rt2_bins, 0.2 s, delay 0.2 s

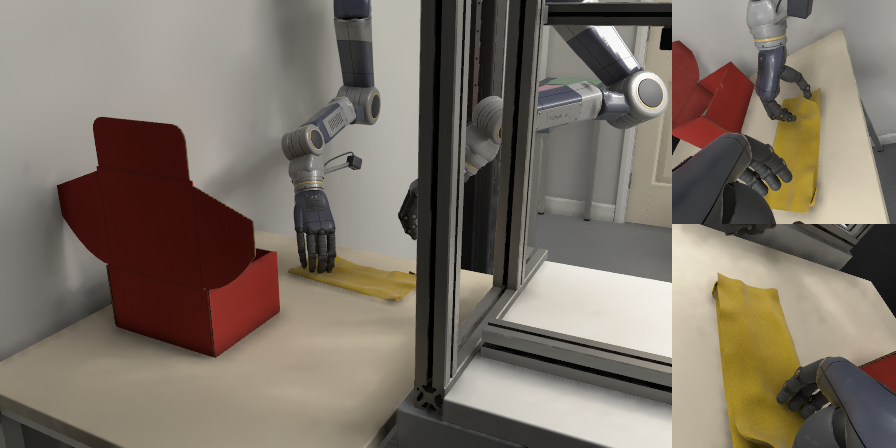R 387 -116 19, -8 -8 -99, 72 68 -11, 45, tips 15 17 124, 21 77 125, 4 78 125, -13 76 122, -28 78 109. L 340 93 103, 0 0 -100, -47 88 0, 39, tips 15 -20 124, 21 -74 125, 4 -74 125, -13 -75 122, -28 -76 109. Base. Camera 1452 559 549, -81 -49 -34, -51 86 -3

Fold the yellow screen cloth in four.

0 129 129 128 128 128 128 158 128 132 127 128 125 128 128 127 128 128 126 128 128 126 128 128 128 128 128 128 128 151 128 128 128 128 128 128 128 128 128 128 128 128 128 128 128 128 128 128
